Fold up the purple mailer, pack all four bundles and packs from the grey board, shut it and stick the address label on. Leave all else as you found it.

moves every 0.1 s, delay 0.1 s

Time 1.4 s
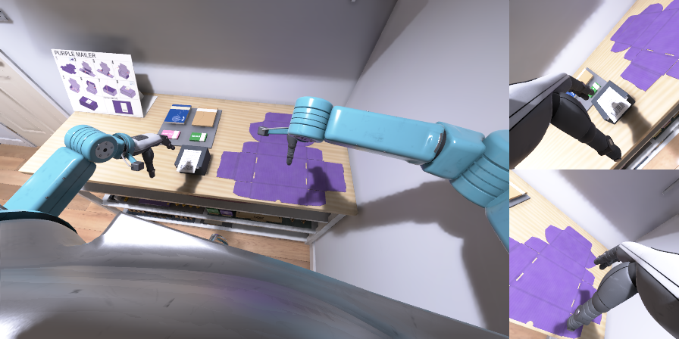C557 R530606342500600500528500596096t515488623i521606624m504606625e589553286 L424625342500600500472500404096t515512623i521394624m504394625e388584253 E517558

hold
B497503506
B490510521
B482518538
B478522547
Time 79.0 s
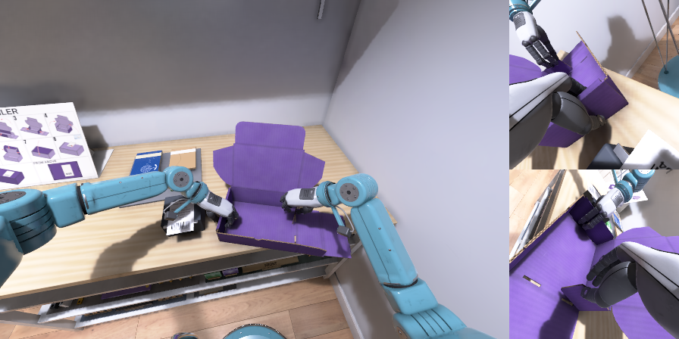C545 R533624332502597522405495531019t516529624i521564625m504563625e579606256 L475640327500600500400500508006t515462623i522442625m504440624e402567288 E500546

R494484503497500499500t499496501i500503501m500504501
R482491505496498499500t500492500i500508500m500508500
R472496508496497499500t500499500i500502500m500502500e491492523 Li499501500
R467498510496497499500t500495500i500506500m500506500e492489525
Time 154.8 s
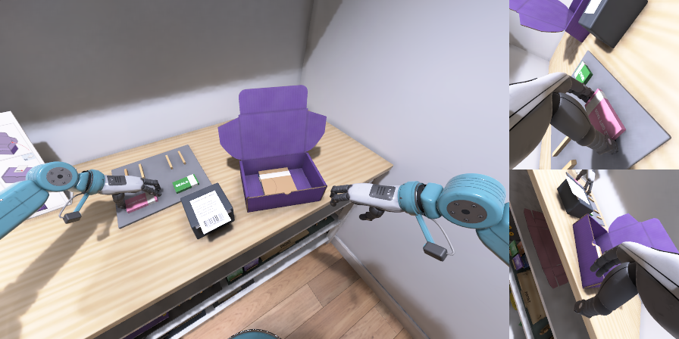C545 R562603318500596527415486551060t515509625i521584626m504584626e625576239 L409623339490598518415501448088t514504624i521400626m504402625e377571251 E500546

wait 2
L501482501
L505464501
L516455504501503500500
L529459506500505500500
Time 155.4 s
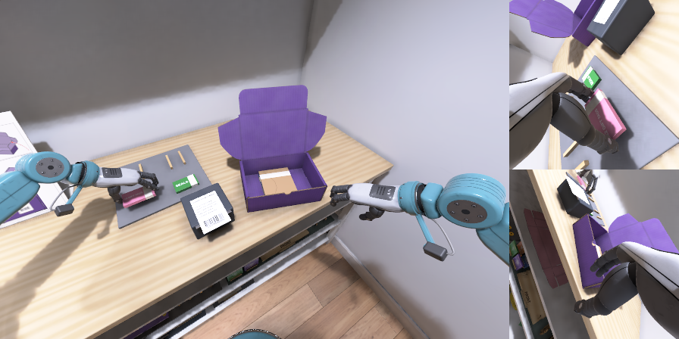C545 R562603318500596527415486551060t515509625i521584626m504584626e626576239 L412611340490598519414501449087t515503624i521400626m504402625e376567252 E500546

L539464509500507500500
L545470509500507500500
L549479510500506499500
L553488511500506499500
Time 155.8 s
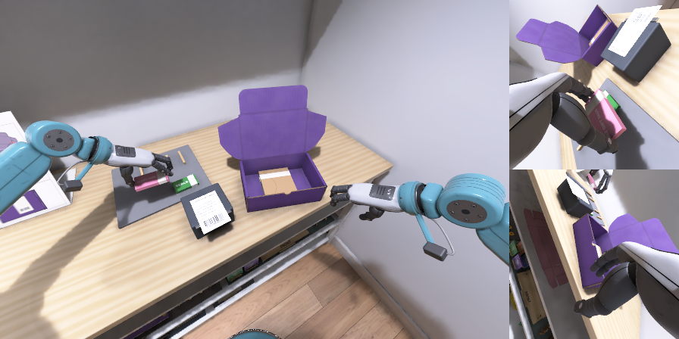C545 R562603318500596527415486551060t515509625i521584626m504584626e625576239 L430599343492598520409501457087t515503624i521400626m504402625e382568264 E500546

L555496512500505500500
L555499512500504500500
L555501511500504500500
L555501511500505500500
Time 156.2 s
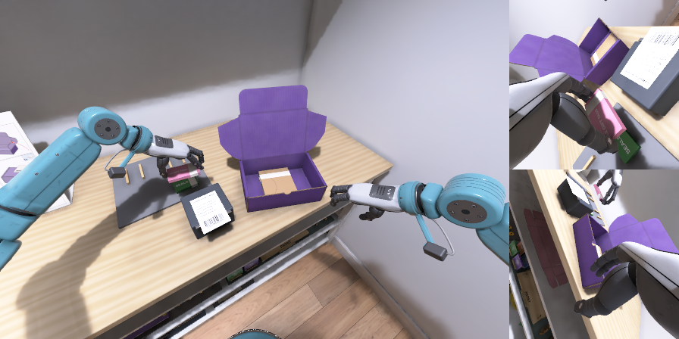C545 R562603318501596527415486551060t515509625i521584626m504584626e625576239 L453598348493598520407501464087t515503624i521400626m504402625e395572277 E500546

L555501511500505499500
L555501511501504499500
L555501511501504500500
L556501511501504500500
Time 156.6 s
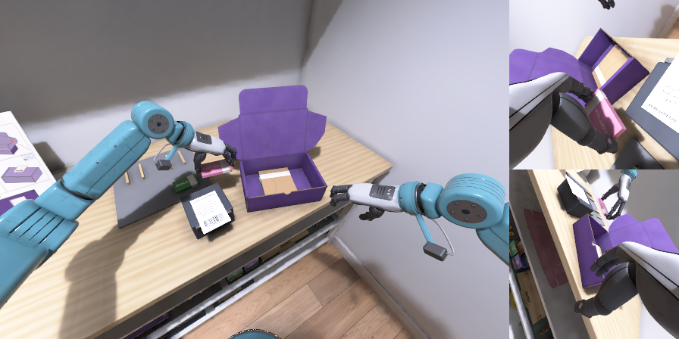C545 R562603318501596527415486551060t515509625i521584626m504584626e626576239 L477598353495598520405501470087t515503624i521400626m504402625e412573288 E500546

L556501511500504500500
L555501511500505499500
L555500511501505499500
L555501512501504500500
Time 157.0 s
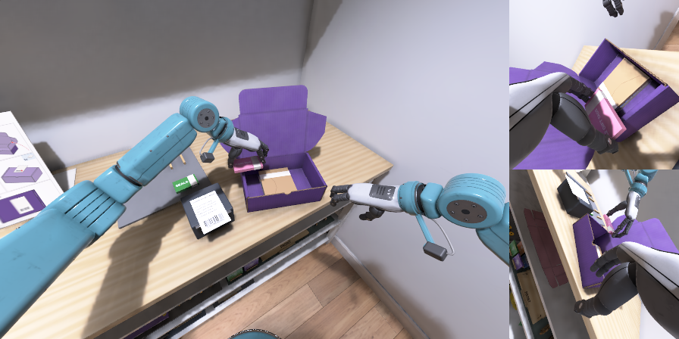C545 R562603318501596527415486551060t515509625i521584626m504584626e625576239 L501599358497598520403501477087t515503624i521400626m504402625e431570296 E500546

L555501512501504500500
L551501510501504500500e546478509
L532501506t499495501i500503501
hold
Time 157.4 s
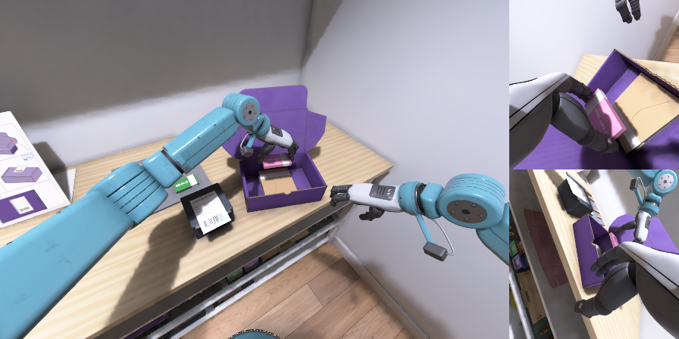C545 R562603318500596527415486551060t515509625i521584626m504584626e625576239 L520599362497598521402501482087t515503624i521400626m504402625e449562300 E500546

L500500501500500499500
hold
L500500500
L500503500
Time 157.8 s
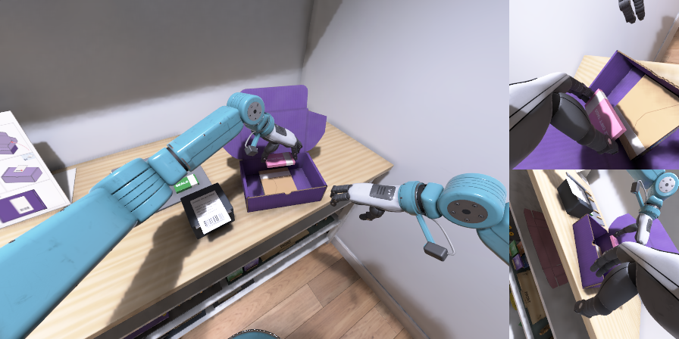C545 R562603318500596527415486551060t515509625i521584626m504584626e625576239 L521599363497598521402501482087t514504625i521401626m504403625e450562300 E500546

L500516500e497502500
L500530499e498507498
L499539500e500511495
L500541499e503510495
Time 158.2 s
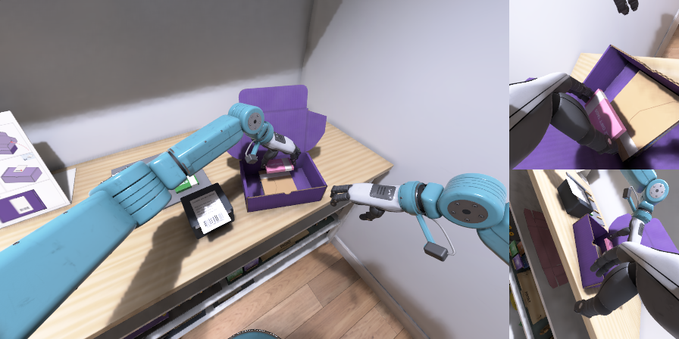C545 R563603318500596527415486551060t515509625i521584626m504584626e626576239 L521610362497598521402501482087t514504625i521401626m504403625e449565299 E500546

L500532500e502505498
L500521500t501495500i500501500m500503500e501501500
L500510501t500498500m500501500
Lt500501500i500499500m500499500
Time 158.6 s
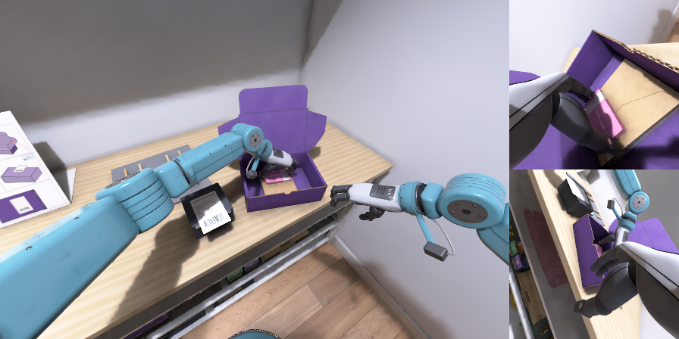C545 R562603318500596527415486551060t515509625i521584626m504584626e626576239 L521619362498598521402502482088t515505624i521401626m504403625e450566298 E500546

Lt500501501i500498500m500498500
Lt500501501i500496499m500497500
Lt500501500i500496499m500497500
Lt500503499i500495498m500496500
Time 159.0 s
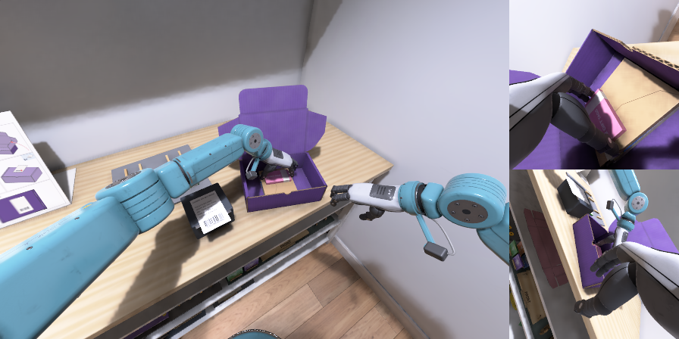C545 R562603318500596527415486551060t515509625i521584626m504584626e626576239 L521620363498598521402502482093t514507625i521398625m504400625e450566298 E500546

Lt500504499
Li500499499
Li500499500
hold
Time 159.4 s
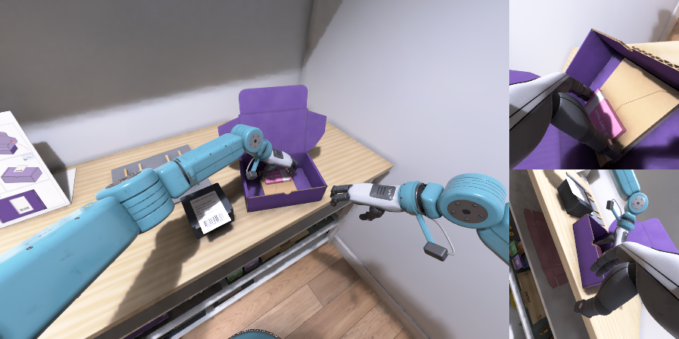C545 R562603318500596527415486551060t515509625i521584626m504584626e626576239 L521620362497598521402501482096t514511623i521399626m504397625e450566298 E500546

Lt500499500i500498499
hold
Li500501500
Li500502501
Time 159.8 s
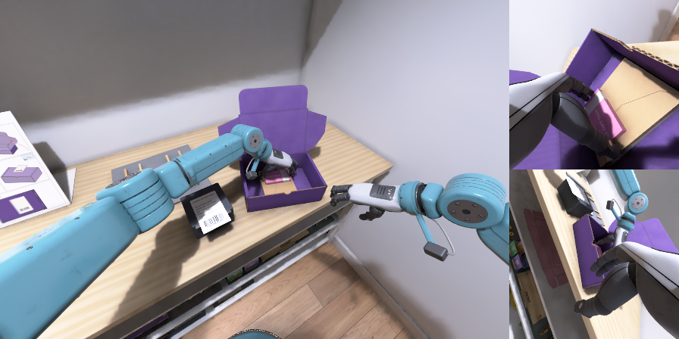C545 R562603318500596527415486551060t515509625i521584626m504584626e626576239 L521620362497598521402501482096t514510623i521397625m504397625e450566298 E500546

hold
hold
hold
Li500501500
hold
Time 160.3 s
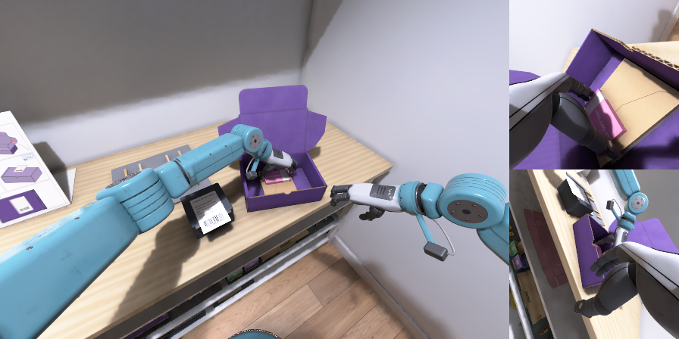C545 R562603318500596527415486551060t515509625i521584626m504584626e626576239 L521620362498598521402501482096t514510623i521399626m504397625e450566298 E500546

Li500501500
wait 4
Li501501500
hold
hold
Li500502500
Li500504501
Li500506501
L500498500i499508502
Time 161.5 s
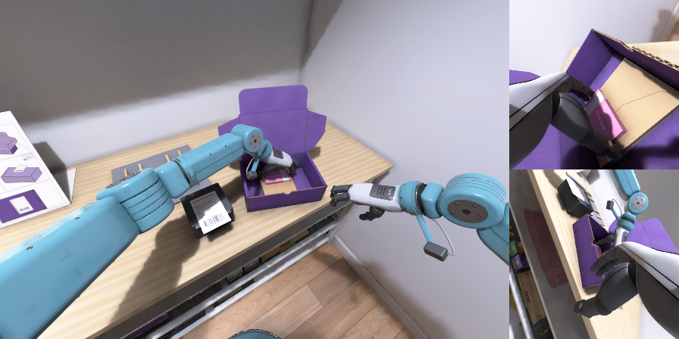C545 R562603318500596527415486551060t515509625i521584626m504584626e626576239 L521620362498598521402502481095t514510623i521401626m504397625e450566298 E500546

L500480500i499508502
L499459500t500497501i499508502m500503500
L493450497500499500500t500495501i500507501
L484455493499498500500t500494502
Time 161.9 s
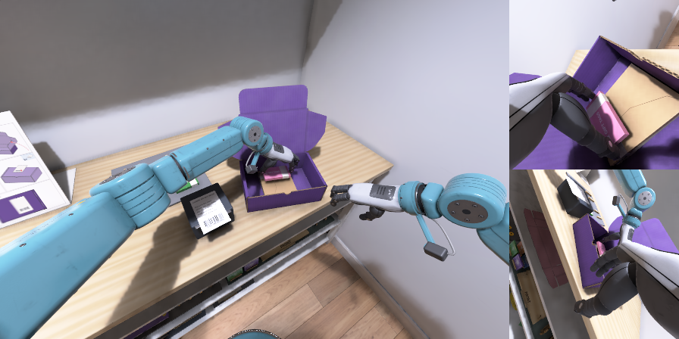C545 R562603318500596527415486551060t515509625i521584626m504584626e625576239 L520609362498598521402501481092t514511623i520408628m504399625e446561300 E500546

L469470488497496499500t501493502i500504501e459493502
L456486484496493498500e448501496
L449496481495492498500t501492502
L448497481495493498500i500504501
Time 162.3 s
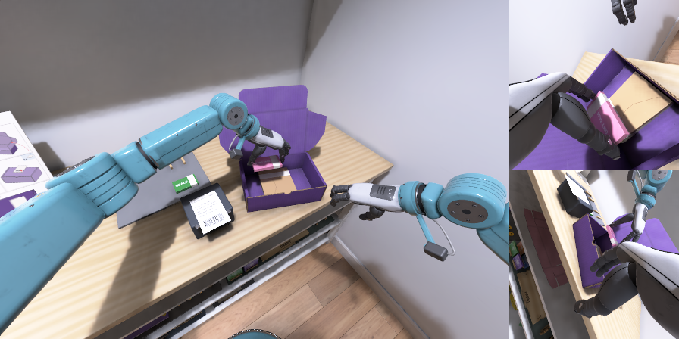C545 R562603318500596527415486551060t515509625i521584626m504584626e626576239 L506598357498598517404502474090t514509624i521407628m504400625e426561299 E500546

L448500483495493499500t500492502
L447502488495493499500i500503500
L447508496495493499500t501491502i500502500
L447512504496493498500i499501500
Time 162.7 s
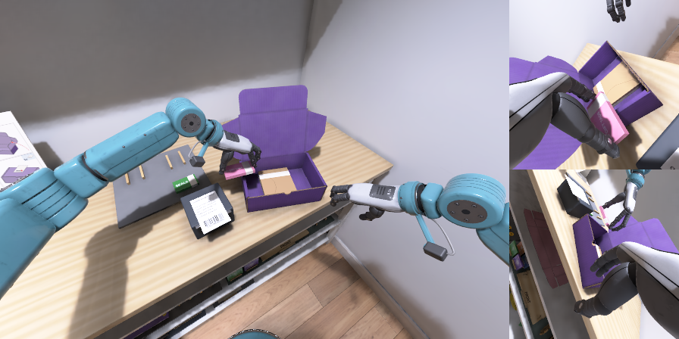C545 R562603318500596527415486551060t515509625i521584626m504584626e626576239 L484598350498599511407503464090t514508624i521407628m504400625e407563291 E500546

L448516509496494498500t501491502
L448517510496494499500t501491502i499500500
L449516511497494499500t500491501e480499486
L449516511497494499500i501500500
